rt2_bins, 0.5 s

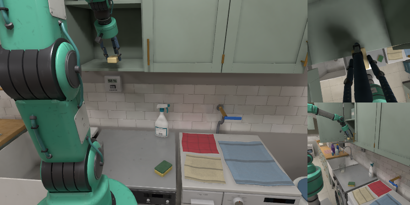R 661 -75 640, 49 -10 -86, 25 -94 25, 59. Camera -417 -177 802, 92 -9 -38, -11 -99 -1

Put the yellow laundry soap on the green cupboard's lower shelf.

0 171 120 119 128 128 128 148
